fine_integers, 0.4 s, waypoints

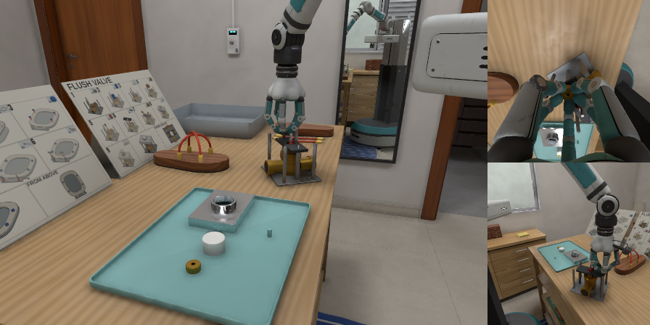R 657 -69 123, 0 0 -100, -95 31 0, 18, tips 0 -20 144, 17 -5 144, 9 12 143, -9 13 143, -17 -6 144. Base. Camera -31 593 372, 75 -56 -35, -60 -80 -1
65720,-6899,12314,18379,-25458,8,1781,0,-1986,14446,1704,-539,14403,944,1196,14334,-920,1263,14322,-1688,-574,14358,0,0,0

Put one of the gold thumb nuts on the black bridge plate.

65643,-6867,11239,18383,-25464,18,301,0,-1173,14065,497,-387,13786,378,581,13848,-387,569,13882,-471,-555,13734,3,-3,0
